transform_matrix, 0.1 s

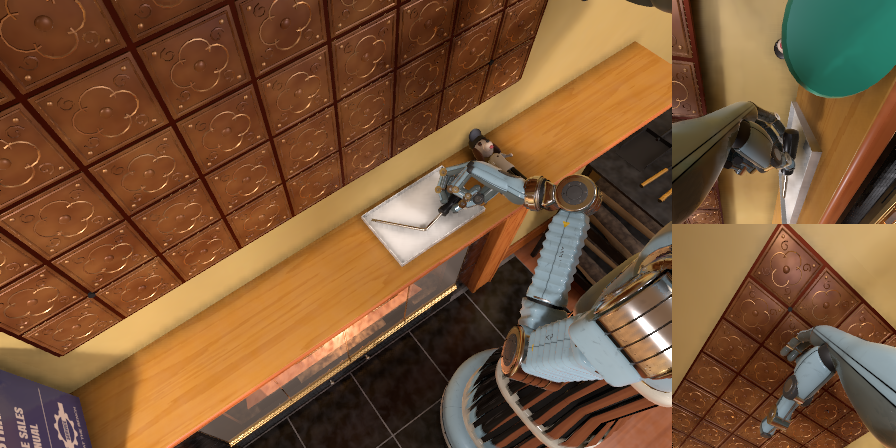R 379 69 553, 21 98 1, 98 -21 -4, 108, tips 16 23 126, 25 155 127, 7 155 127, -11 156 122, -28 156 103. L 407 100 28, 7 69 -72, -100 0 -9, 13, tips 16 -73 126, 25 -105 128, 6 -100 128, -10 -65 58, -22 -62 51. Camera 59 550 902, 44 -22 -87, -56 -83 -7
right matrix: 0.034 0.977 0.210 0.379 -0.020 -0.210 0.978 0.069 0.999 -0.037 0.012 0.553; gripper: 0.108; thumb: 0.016 0.023 0.126; index: 0.025 0.155 0.127; middle: 0.007 0.155 0.127; ring: -0.011 0.156 0.122; little: -0.028 0.156 0.103
left matrix: 0.063 -0.996 0.068 0.407 -0.726 0.001 0.688 0.100 -0.685 -0.093 -0.723 0.028; gripper: 0.013; thumb: 0.016 -0.073 0.126; index: 0.025 -0.105 0.128; middle: 0.006 -0.100 0.128; ring: -0.010 -0.065 0.058; little: -0.022 -0.062 0.051

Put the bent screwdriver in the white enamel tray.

right matrix: 0.033 0.977 0.210 0.379 -0.020 -0.209 0.978 0.070 0.999 -0.037 0.012 0.553
left matrix: 0.062 -0.996 0.069 0.406 -0.727 0.002 0.686 0.100 -0.684 -0.093 -0.724 0.025; gripper: 0.000; thumb: 0.017 -0.081 0.123; index: 0.025 -0.101 0.127; middle: 0.006 -0.095 0.126; ring: -0.011 -0.065 0.058; little: -0.021 -0.062 0.051
